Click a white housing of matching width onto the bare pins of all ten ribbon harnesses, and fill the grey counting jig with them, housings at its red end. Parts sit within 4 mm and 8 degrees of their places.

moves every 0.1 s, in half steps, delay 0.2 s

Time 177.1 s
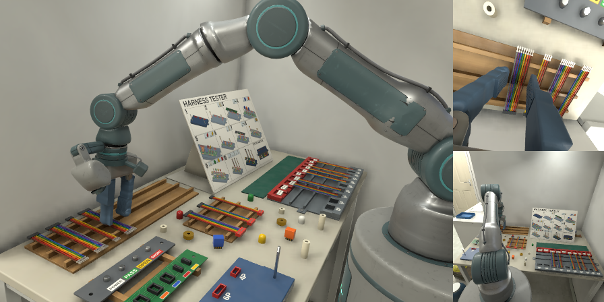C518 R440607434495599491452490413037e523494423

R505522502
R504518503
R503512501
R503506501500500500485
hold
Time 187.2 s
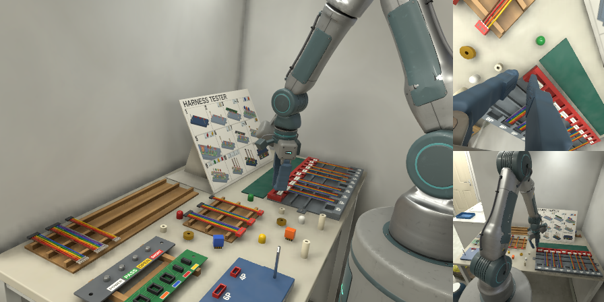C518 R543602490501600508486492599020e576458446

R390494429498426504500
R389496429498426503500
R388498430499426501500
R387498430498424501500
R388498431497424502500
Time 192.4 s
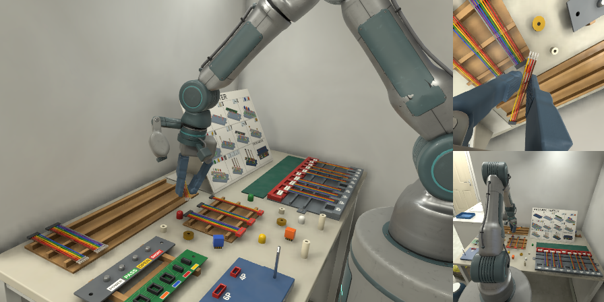C518 R481598462487599504403488480013e550467432

R602496578506558501500
R604496580506556500500
R603496582506556499500
R603498581506558499500
R601498581508558498500
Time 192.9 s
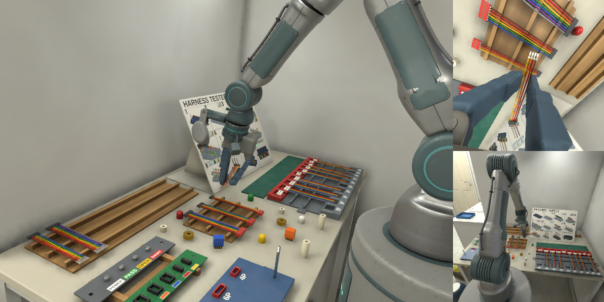C518 R509597482490599514406486531013e563460438

R601498580507556497500
R600498581507554496500
R600498583506552495500
R600498585507552496500
R599500584506552497500
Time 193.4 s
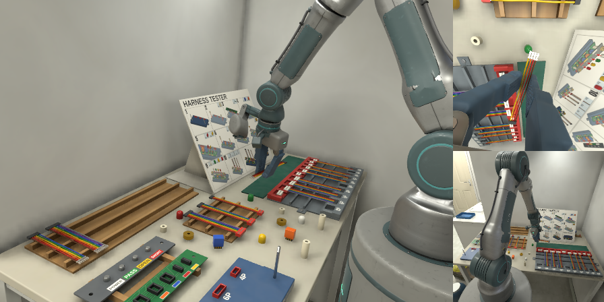C518 R536598504500598521434485573014e573459446

R598500586505550496500
R597500587506548494500
R597498587505548494500
R594500587505548493500
R595500589504546495500
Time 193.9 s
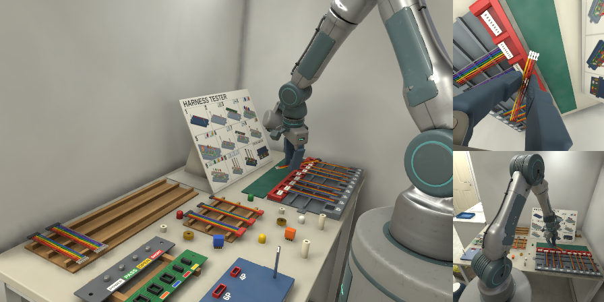C518 R563598526512597521473483595014e582462457

R594502589503544495500
R592502589503542494500
R591502589504542494500
R590504590504540494500
R589508588501538494500
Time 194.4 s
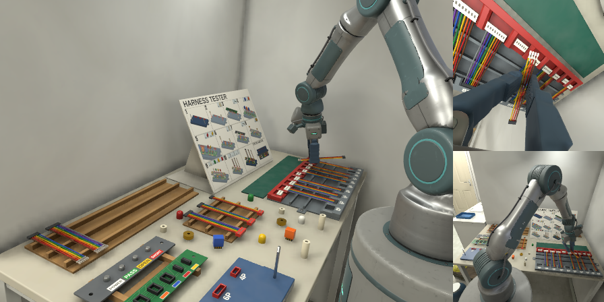C518 R588599549523596514514482597014e590470472

R581518580501534496500
R566526569503528495500
R539534540503516497500
R512536515
R501524502
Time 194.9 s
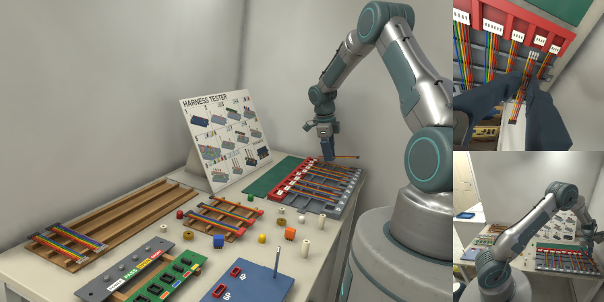C518 R608605570530595506543481588014e598485488

hold
hold
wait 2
R499498498
R498498494
hold
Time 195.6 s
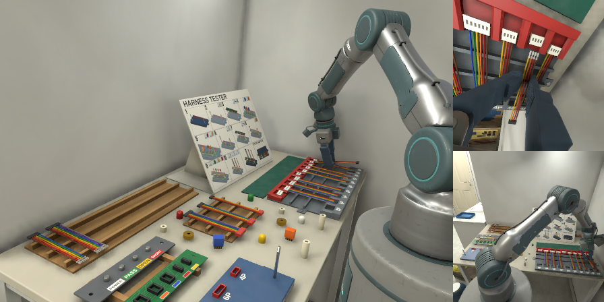C518 R609609571530595507543480588014e598489491

hold
hold
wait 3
R496500502488500498500
R493502503480500498500
R491502504484500498500
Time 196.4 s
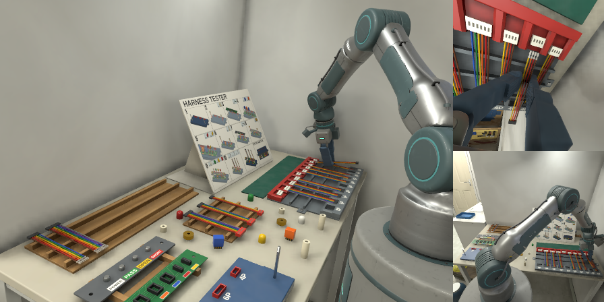C518 R609609570530595507543480588014e598489491

R492498501
R494496501
R492496501
R491498504
R491498504
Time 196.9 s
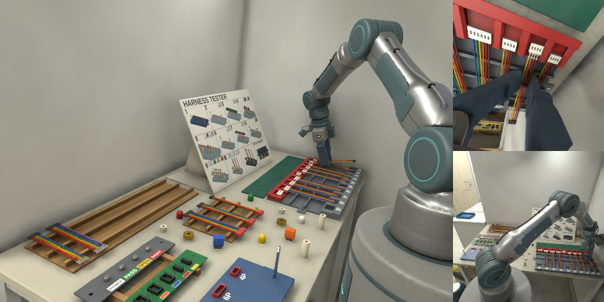C518 R606610572531595497543488590014e596495495

R492498501
R494498501
R494500501504500509500
R496502500507500516500
R500500500507500512500
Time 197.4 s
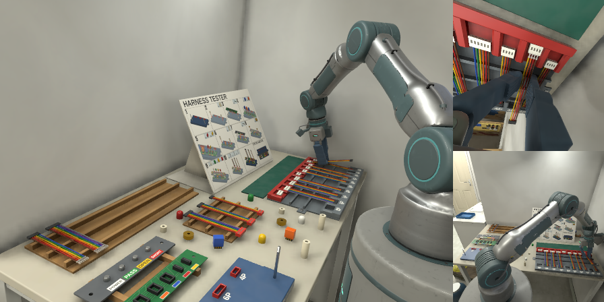C518 R604610573531595497543488590014e595496496

hold
hold
R501496497
hold
hold
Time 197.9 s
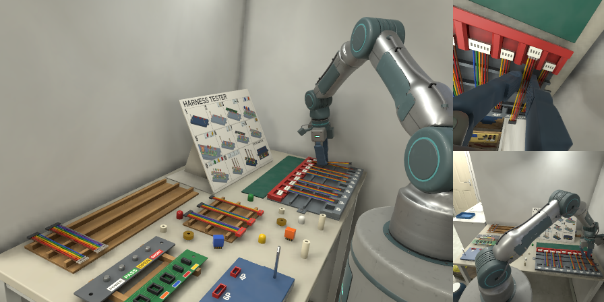C518 R603611573524597501543488589014e597494495

hold
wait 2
R497496499
R494498501
R490498502
R488498503501500502500
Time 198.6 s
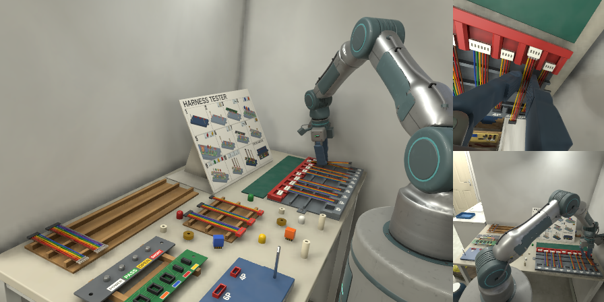C518 R603611574524597501544488589014e597494495

R487498506
R487496506
R489496505
R491496504
R499496498
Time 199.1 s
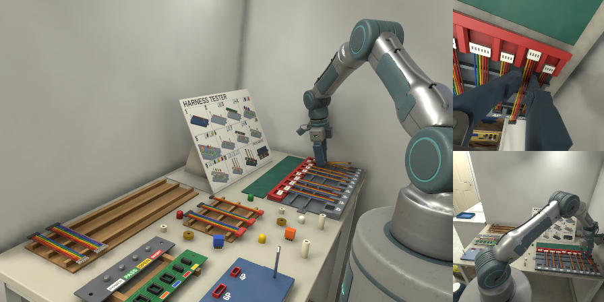C518 R602611574524597501544489589013e596495495

R510496493
R517496488507500510500
R520496485511500519500
R516498486513500525500
R508500492512500523500
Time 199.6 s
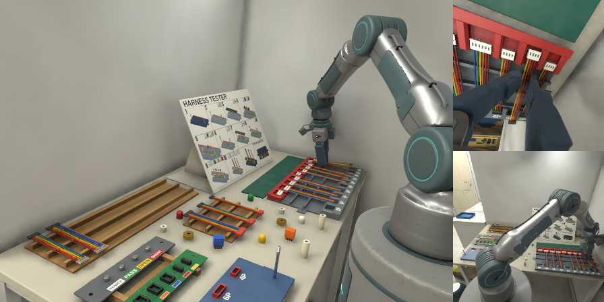C518 R604611573520598504544487589013e598492494

R503498497506500515500
R501498497503500507500
R501498497501500502500
hold
R501496497
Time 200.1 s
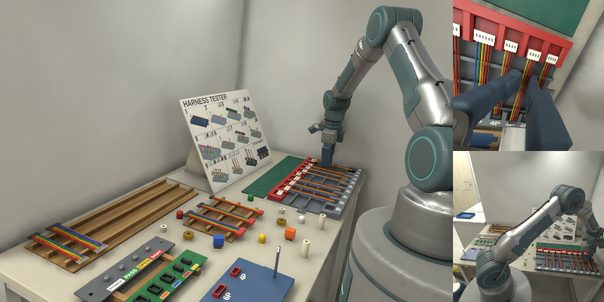C518 R606611572506599511546487588013e605487491

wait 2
R499498498498500496500
R498498501497500493510
R498498501498502495503
R499496498
R497482493500498500500
